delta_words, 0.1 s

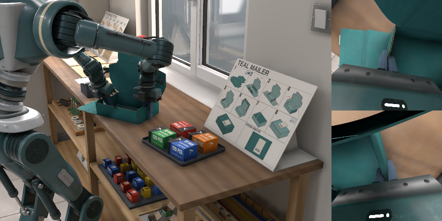R -81 654 1642, 0 100 -1, 85 -1 -52, 9. L -259 651 1772, 26 90 35, 81 0 -59, 2. Base. Camera 669, 0 36 93, 100 1 0

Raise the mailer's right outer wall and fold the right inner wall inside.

R down 6 away 2 tipnear 1 close 2 L right 3 down 4 near 1 tipnear 2 ccw 1 tipleft 1 open 14 B500500500
